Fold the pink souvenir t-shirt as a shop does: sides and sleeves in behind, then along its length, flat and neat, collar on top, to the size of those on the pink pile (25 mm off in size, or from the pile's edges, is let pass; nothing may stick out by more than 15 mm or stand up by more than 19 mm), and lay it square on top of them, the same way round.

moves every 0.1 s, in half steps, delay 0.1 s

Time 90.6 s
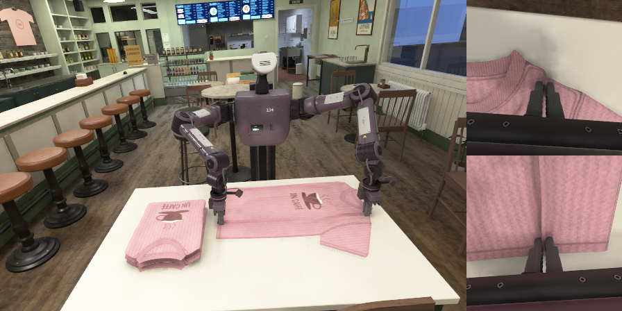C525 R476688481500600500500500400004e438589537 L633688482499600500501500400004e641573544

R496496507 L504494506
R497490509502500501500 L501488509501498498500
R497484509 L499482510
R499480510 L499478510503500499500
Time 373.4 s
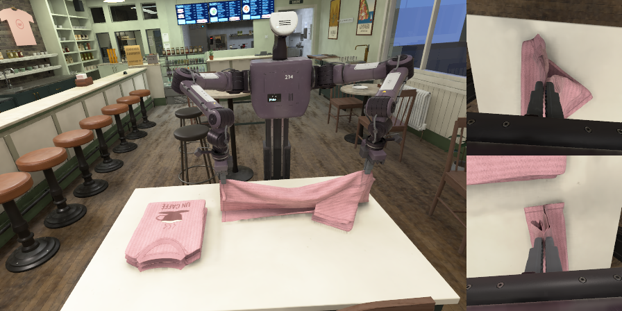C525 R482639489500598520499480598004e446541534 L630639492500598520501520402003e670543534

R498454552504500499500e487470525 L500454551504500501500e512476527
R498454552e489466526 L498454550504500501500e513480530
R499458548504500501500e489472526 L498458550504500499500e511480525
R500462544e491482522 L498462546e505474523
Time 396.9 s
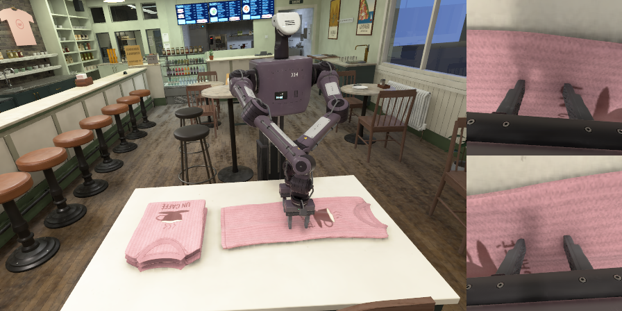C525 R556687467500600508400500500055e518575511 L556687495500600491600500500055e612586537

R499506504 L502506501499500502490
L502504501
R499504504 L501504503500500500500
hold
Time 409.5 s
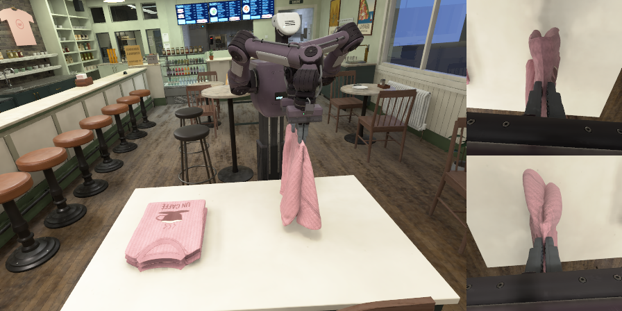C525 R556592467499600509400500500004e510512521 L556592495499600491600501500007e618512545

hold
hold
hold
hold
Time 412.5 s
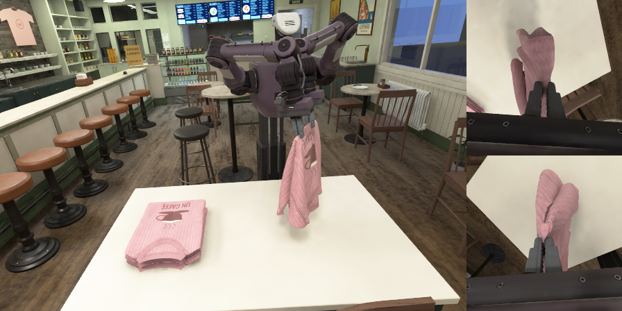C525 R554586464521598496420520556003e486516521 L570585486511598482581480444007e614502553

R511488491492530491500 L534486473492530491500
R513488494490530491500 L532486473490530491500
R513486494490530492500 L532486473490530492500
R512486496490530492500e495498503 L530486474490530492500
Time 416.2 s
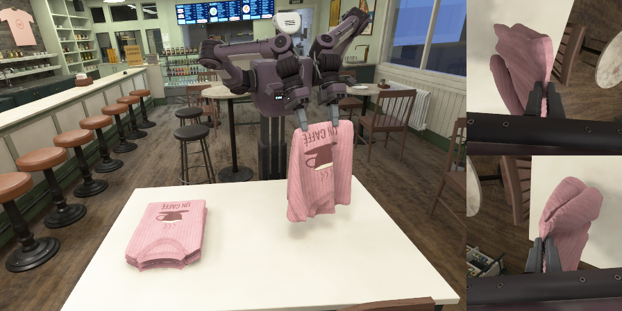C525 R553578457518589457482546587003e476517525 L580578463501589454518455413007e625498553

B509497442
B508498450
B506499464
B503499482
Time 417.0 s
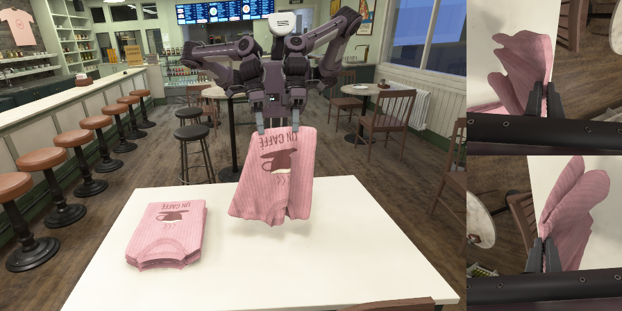C525 R520578456509589455500546589003e460517539 L548578456492589455500455411007e611498535

hold
hold
hold
hold
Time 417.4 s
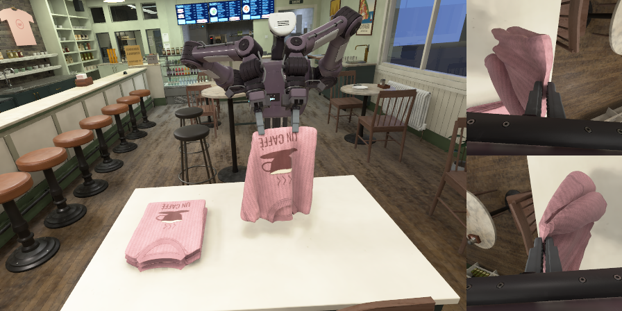C525 R520579456509589455500545589003e460517539 L547578456492589455500455411007e611498535

hold
L503498503
hold
hold
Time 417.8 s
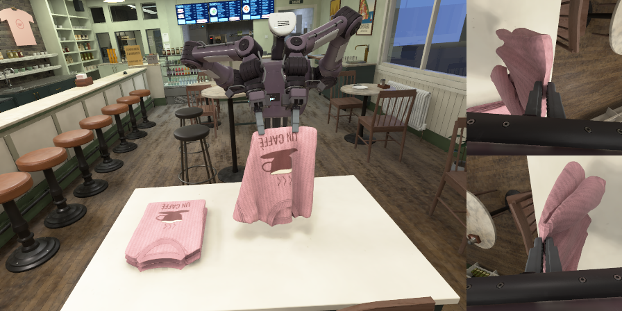C525 R520578456509589455500546589003e460517539 L547578456492589455500455411007e611498535

hold
hold
hold
hold
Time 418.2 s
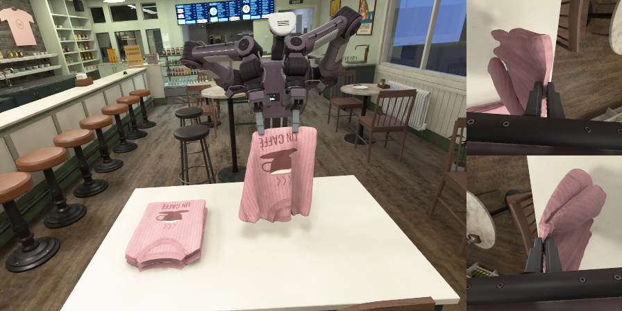C525 R520578456509589455500545589003e460517539 L547578456492589455500455411007e611498535

hold
hold
hold
hold
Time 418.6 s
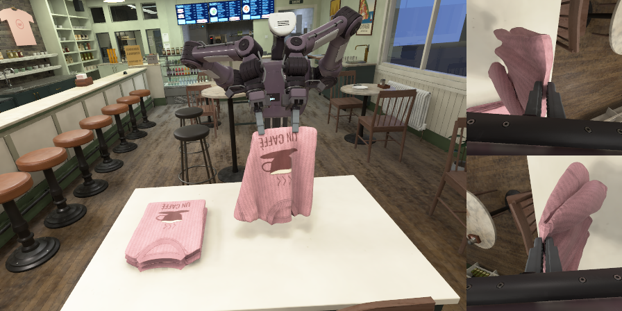C525 R520578456509589455500546589003e460517539 L547578456492589455500455411007e611498535

hold
hold
hold
hold
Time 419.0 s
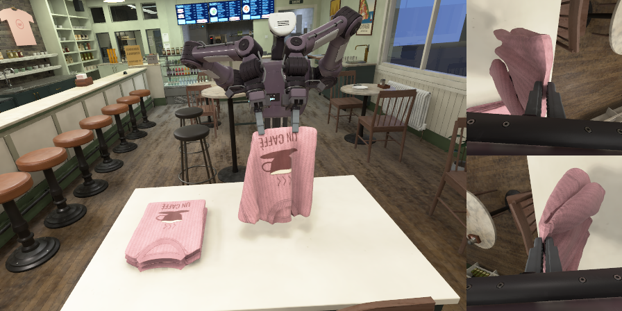C525 R520578456509589455500545589003e460517539 L547578456492589455500455411007e611498535

hold
hold
hold
hold
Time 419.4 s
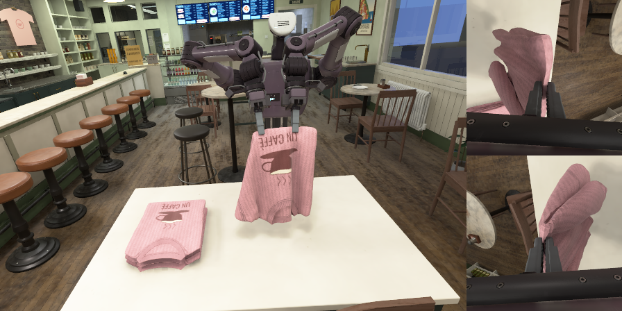C525 R520578456509589455500545589003e460517539 L547578456492589455500455411007e611498535

hold
hold
hold
hold
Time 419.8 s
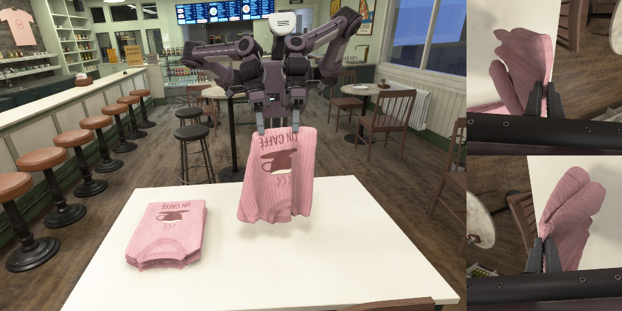C525 R520578456509589455500546589003e460517539 L547578456492589455500455411007e611498535

hold
hold
hold
hold
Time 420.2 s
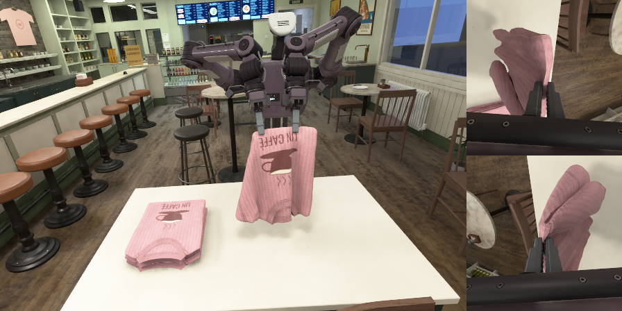C525 R520578456509589455500545589003e460517539 L547578456492589455500455411007e611498535

hold
hold
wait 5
R506498494 L506498496
R512500483497498501500 L513500485497498501500e506516483
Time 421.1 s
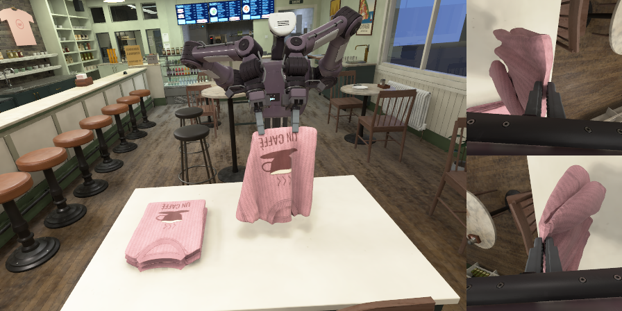C525 R520578456509589455500546589003e460517539 L547578456492589455500455411007e611498535

R521502469 L523502470e513524473
R530504455496500501500 L530504453496500501500e509526472
R535508440494500500500 L537508439494500500500e511534468
R538512430494500500500 L540512431494500500500e513544460
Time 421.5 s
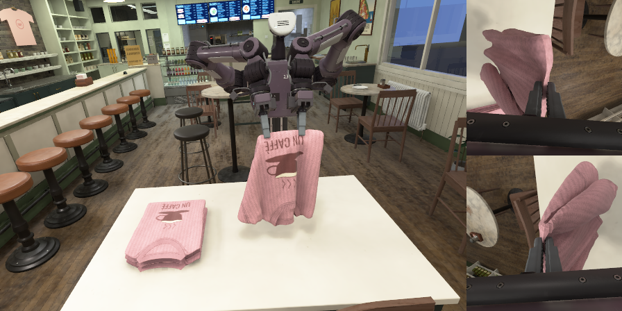C525 R524579447509588453499547588003e466518535 L552579448492588453501453412007e613502531

R536512428492500499500 L536514428494500500500e509548459
R535516427490500499500 L535516427492502499500e504548461
R528520427489502501500 L530520428489502501500e499550464
R526520428489502501500 L526520428489500501500e492554466
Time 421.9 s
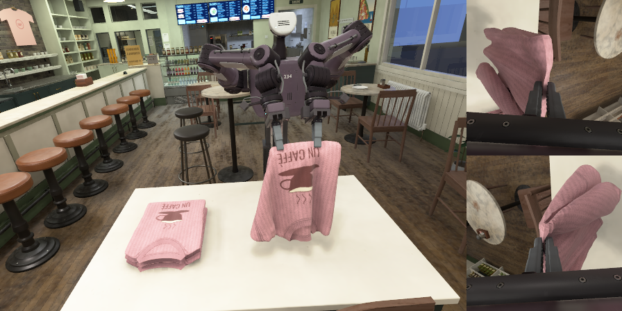C525 R532583430509585448499552586003e478521527 L560583431491585449500448414007e616511523

R523524430489500501500 L523524430489500501500e486556466
R518528432487500500500 L520528433487500500500
R512528443488500498500 L517530442488500498500
R508526456490500499500 L511526455490500499500
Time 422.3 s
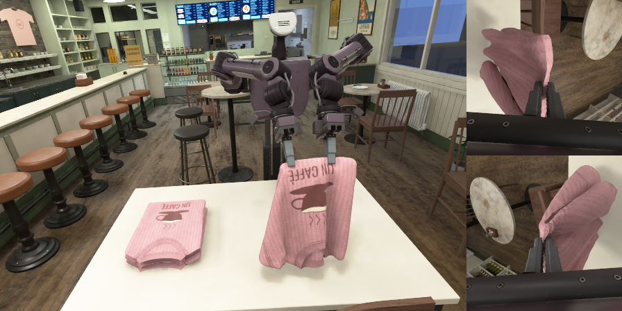C525 R537590414509581442499558581003e492528521 L565590415491581442501442419007e615521517

R503518472 L503516472
R502512486496500501500 L502510486496500501500
R502508501 L502508501e499524489
R499512515 L501512515e509520492
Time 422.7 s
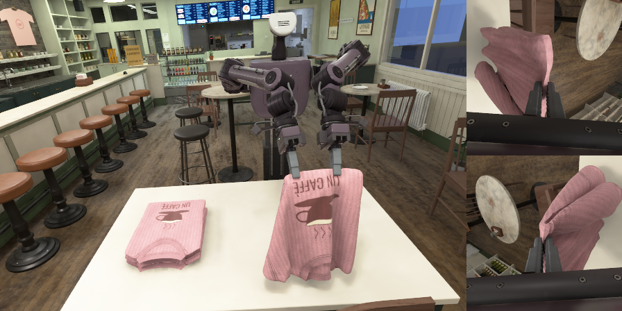C525 R538594408509579439499561579003e498534519 L566594408492579439500439421006e612526515

R498522527 L499520527498500499500
R496532539 L498532537
R496540549 L500540546
R498548558 L499548554
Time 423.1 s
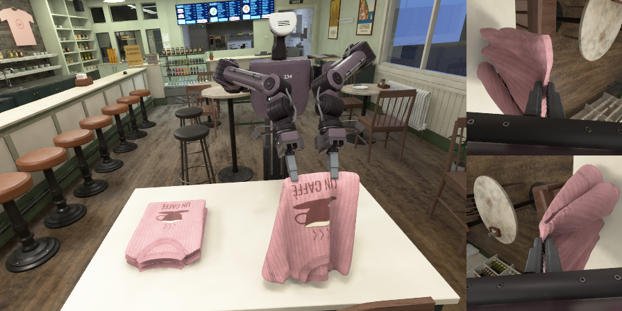C525 R538600413509579439499562579003e492534519 L566600414492578438500438421006e617528514

R500550563e461508504 L499550561
R500550565e465508505 L500550565
R499548567e466510506 L501548568
R499548567e469514505 L501548568
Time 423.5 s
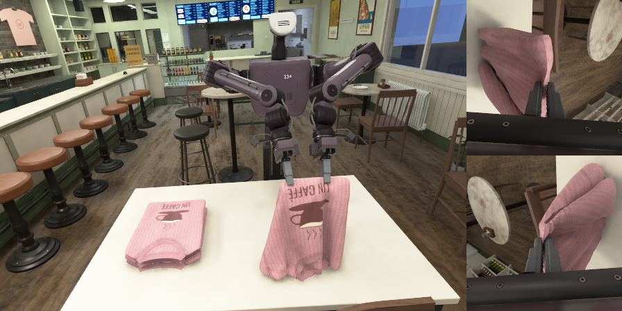C525 R538611427509579439499562579003e482535520 L566611427492578438500438421006e625529515

R499546567e473516504 L499546567
R499548567e478516503 L499548567
R498552565e480520502 L500550565
R498552563e483522501 L500552563
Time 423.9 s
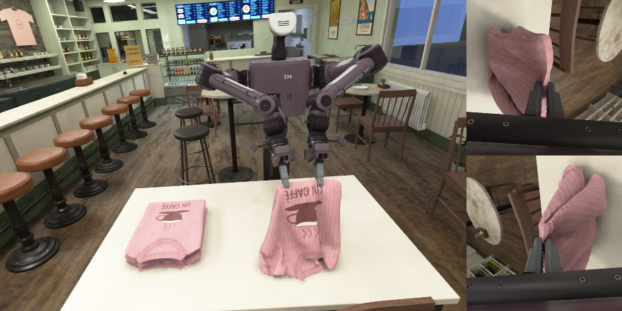C525 R538622441509578439499562579003e474537522 L566622441492578438500438421006e630531515

R498554563498500499500e488524498 L500554563
R499554561e490522499 L499554561498500499500e507534492
R500556559498500499500 L499556561e511548491
R500556559496500501500 L500556559496500501500e505546491
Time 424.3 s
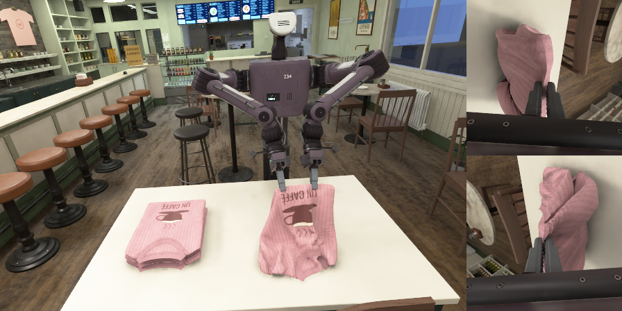C525 R538634454509578438499562578003e471541522 L566634455492578438500438422006e632536514

R500556559496500501500 L500556557e496534492
R500556559496500499500 L500558559496500501500e492538491
R500558559496500501500 L500558559496500501500e501554492
R500558559496500501500 L500558559496500499500e502562494
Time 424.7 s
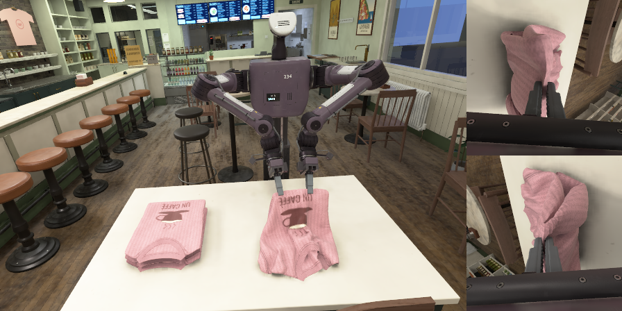C525 R538647467509576436499565576003e469548522 L566647467492576436501435424006e632545513

R501558555496500501500e494556500 L500556557494500498500e491554495
R500558557494500500500e491560503 L500558557494502500500
R498558556494500498500e499552504 L498558556494500500500e494556500
R498558556494500498500e501550504 L498558556496500501500e496560505
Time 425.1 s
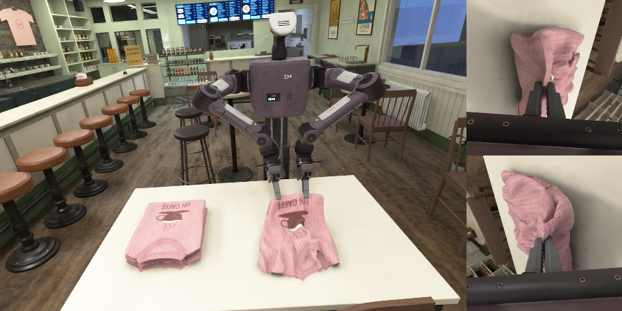C525 R538660479509574433499567574003e469558522 L566660479492574433500433426006e631557511

R500560557494500500500 L500560557496500501500e483550501
R501560555494500500500 L501560555494500500500e463540496
R500554552 L501554555
R499550554498500499500 L499548554498500499500
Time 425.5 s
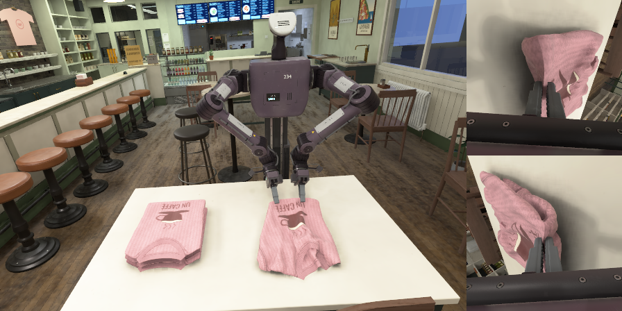C525 R538674491509571430500570571003e472567521 L565674491492571430501430429006e627568512

R500540552 L500538552498500499500
R500528546 L500528546
R499518534 L499520534
R501512523 L499512521
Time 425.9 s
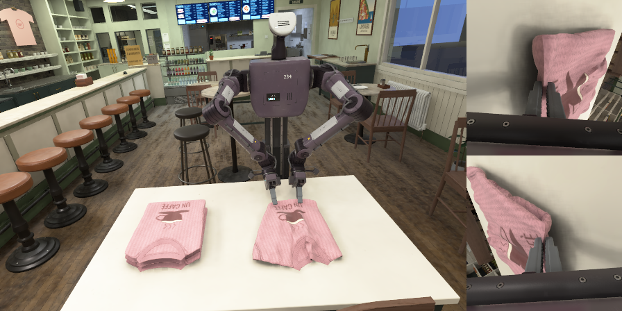C525 R537682501509570430500571571003e478573520 L565682501492570429501429429006e622576513

L501504511
hold
hold
hold
hold
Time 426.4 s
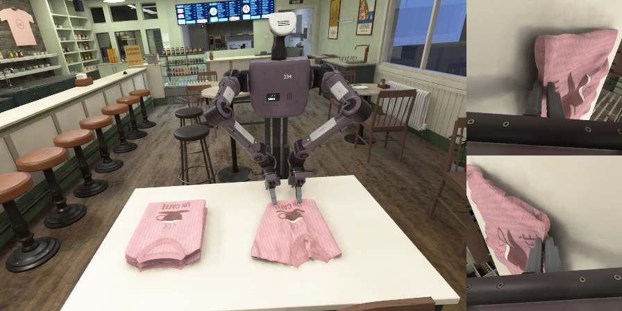C525 R538683503509570430500571571003e480574520 L565683503492570429501429429006e621578513

hold
R499500502 L499500502
hold
hold
L499498502
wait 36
R500498506502500501500 L500500506502502501500
R500498513506500502500 L502500513506502500500
R503500522510500501500 L503498522511500499500
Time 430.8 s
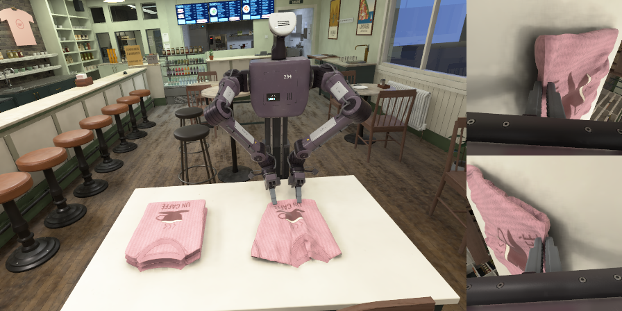C525 R537683503509571430499570571003e479574521 L565683503491571430501430429006e621578513

R506500534517500499500 L506498532517500499500
R509500543523500499500 L507500542521500501500
R510500547525500500500e457528528 L510500547525500500500e535504509
R508500551525500500500e465532529 L508500551527500501500
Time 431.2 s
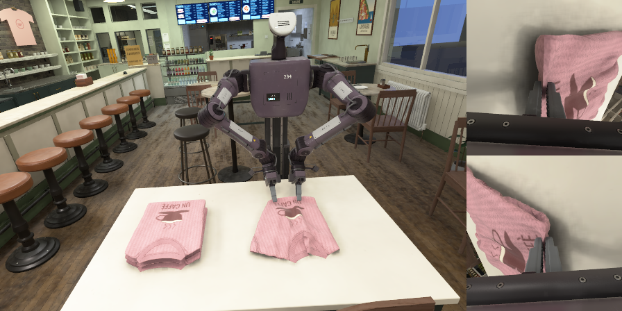C525 R539683509509579440499561579003e471578524 L566683509492579439500439421006e627579514

R509500549527500501500e472534529 L508498551527500501500
R508500551529500501500e481534525 L510500552527500501500
R508500551529500501500 L510500552528500499500
R509500549527500501500 L510500552528500499500
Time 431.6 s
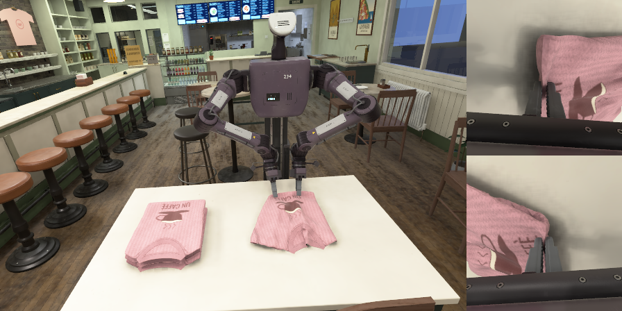C525 R541683520509590457499543590003e465585530 L568683520491590457501456410006e635580517

R509500549527500501500 L509500549527500501500
R508500545523500499500 L507502542525500500500
R507500536519500500500 L505502535521500501500
R505500525515500501500 L505500525513500500500
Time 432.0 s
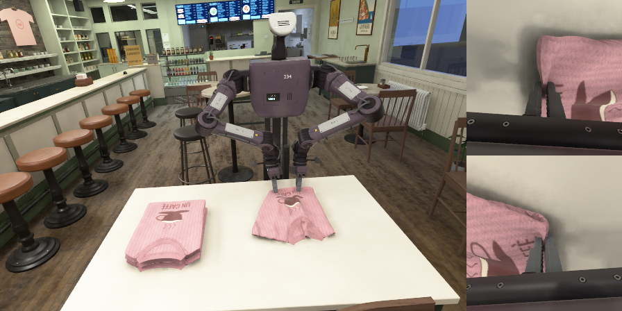C525 R542683530509597475499525597003e465590533 L570683530491597475500475403006e639581519

R501500515508500501540 L503500518508500501538
R499500508
hold
R499498502
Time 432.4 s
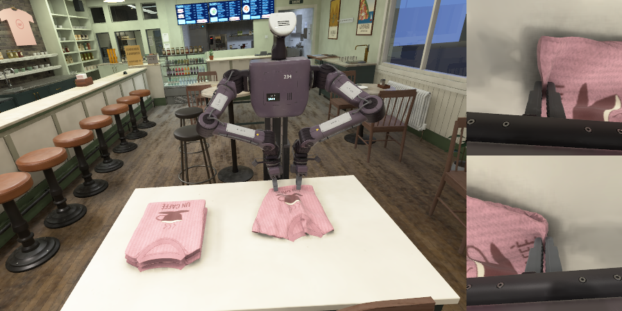C525 R543683534509598482499518598008e466591533 L571683534491598482501482402006e640581520

hold
hold
hold
hold
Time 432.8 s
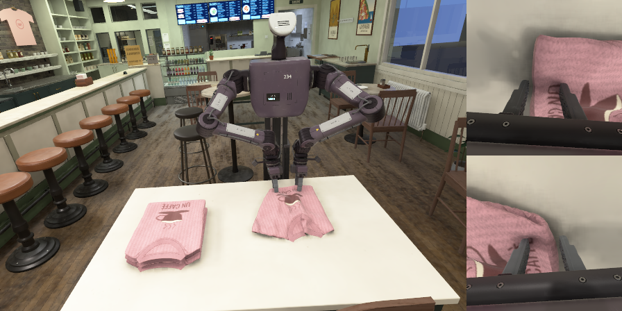C525 R543683534509598482499518598043e466591533 L571684534491598482501482402044e640581520

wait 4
R501498503 L501496503
R501490504502500501500 L501490504503500499500
R500480506 L500480506e496486492
R500466506504500499500 L498466506504500501500
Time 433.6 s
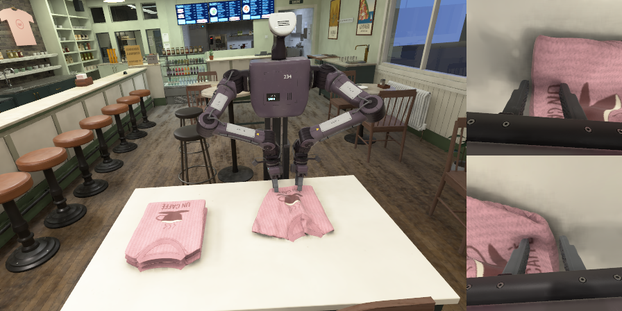C525 R543683534509598483499517598043e466590533 L571683534491598483501483401044e641580520

R498452506506500500500 L500452506504500499500
R496438499e499470483 L503438499
R493428489e501446473 L507428492502500501500
R485426476e495418469 L516426478
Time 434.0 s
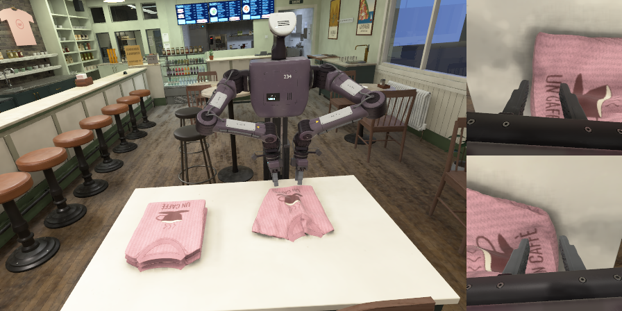C525 R543673534509599486499514599043e466586531 L571673535491599485501485401044e641575518

R478428465e485406476 L525428464
R471434459e474408489 L531434458
R467442453e469424505 L534442454501500498500
R464450450501500504500e470438507 L537452453499500496500
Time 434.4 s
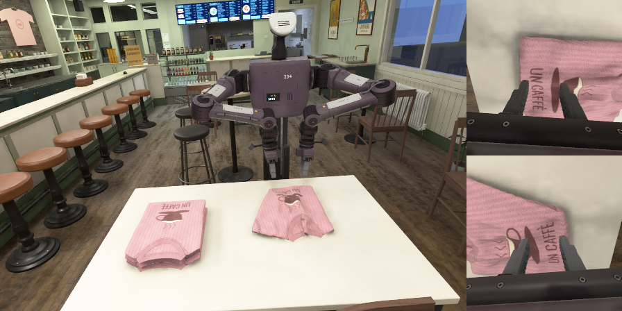C525 R538657527509599486499514599043e463567526 L576657527491599486501486401044e650563520

R461458451500502506500e481440506 L537460451498500493500
R463468454499502508500e491450503 L537468453499498489500
R466478462501502511500e500458500 L532476460501498490500e503468505
R473486472e505468497 L524486472501498492500e497468501
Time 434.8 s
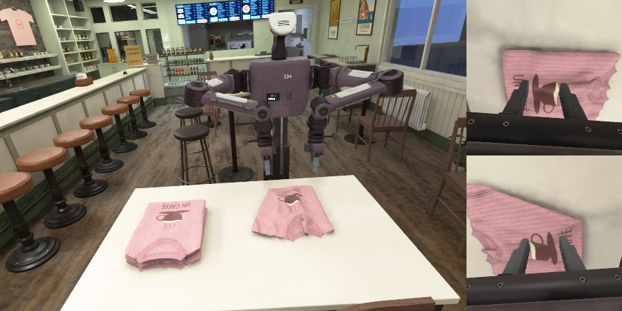C525 R530648516504599486499514599043e458554527 L585648516496599486500486401044e657556524

R483492482498500506500e505474497 L516492482e497476501
R492496493499500504500 L508496494499500497500
hold
hold
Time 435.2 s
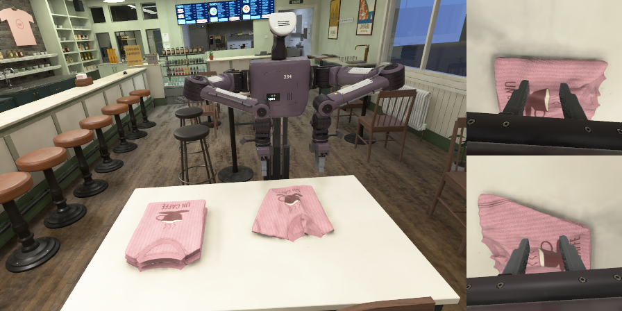C525 R526646511500599486499514599043e459549527 L589646512500599486501486401044e657551525

hold
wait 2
L497500501
hold
hold
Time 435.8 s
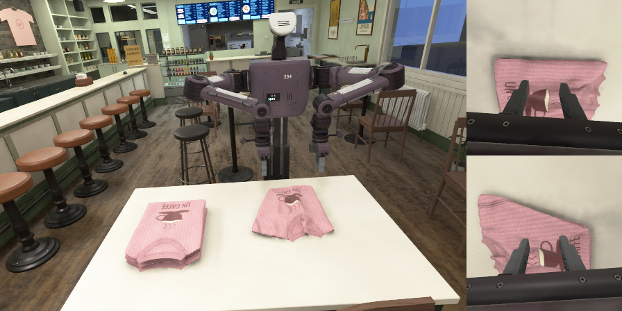C525 R526646511500599486499514599043e459549527 L588646512500599486501486401044e657551524

hold
B500496500
B502486500
B504472500
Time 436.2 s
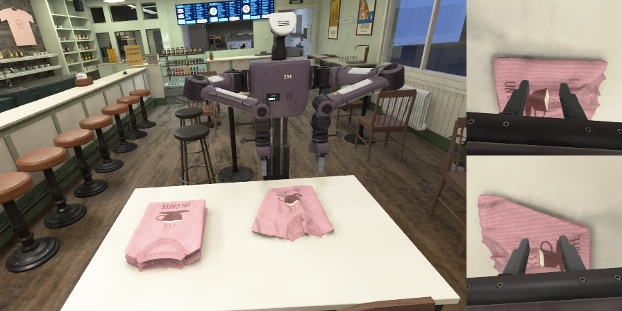C525 R526646511499599486499514599043e459549527 L588646512499599486501486401044e656551524

R489500501 B505459500
B506450500
B506448500
B506452500
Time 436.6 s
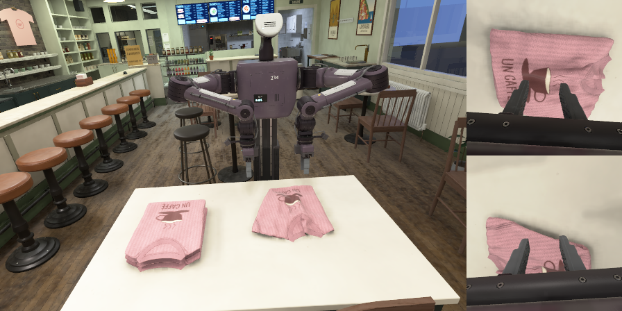C525 R506646510500599486499514599043e441549527 L568646510500599486501486401044e639551523

B505462500
B503475500
B501490500
hold
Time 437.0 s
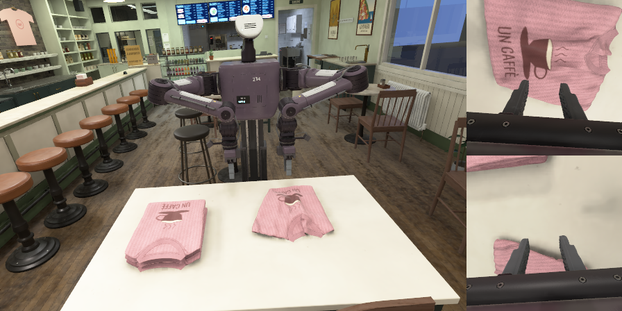C525 R490646509500599486499514599043e425549525 L552646509500599486501486401044e622551523

hold
hold
hold
hold
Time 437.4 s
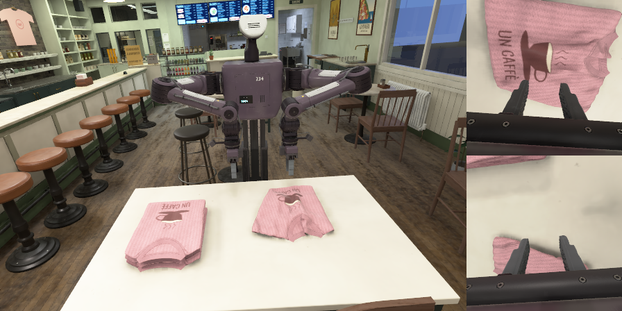C525 R493646509499599486499514599043e425549525 L555646510499599486501486401044e622551522

hold
hold
hold
hold
